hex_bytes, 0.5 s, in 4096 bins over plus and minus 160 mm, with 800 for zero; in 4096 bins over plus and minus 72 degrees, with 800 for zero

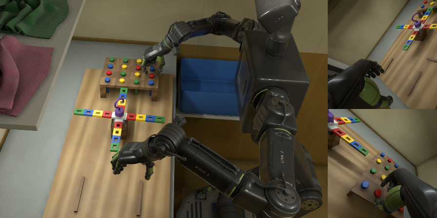R 14 1045 1369, -1 100 -1, -100 -1 3, 21, tips 15 21 125, 15 72 125, 6 43 74, -10 40 66, -21 39 59. L -27 931 750, 0 100 -2, 89 -1 -46, 66, tips 15 -6 124, 21 -87 125, 4 -87 125, -13 -87 121, -27 -87 110. Base. Camera 1161, 4 67 74, 100 -6 0

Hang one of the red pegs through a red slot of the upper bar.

7F981189B800800800C7C800800800800800800800800800800800800800800800800800800800800800500800800800800800800800800800800800800800800800800800800
